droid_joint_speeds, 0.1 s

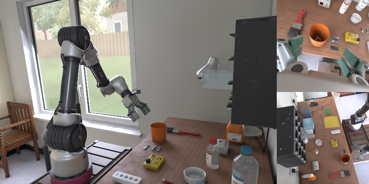R joints -97 11 133 -50 57 -43, 414 331 1020, 65 -4 -76, -7 -100 -1, 112. Camera 919 -628 1395, -47 86 -21, 88 47 -5

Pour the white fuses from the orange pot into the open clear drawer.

[0.20, 0.16, 0.01, -0.21, -0.20, 0.08, 0.00]
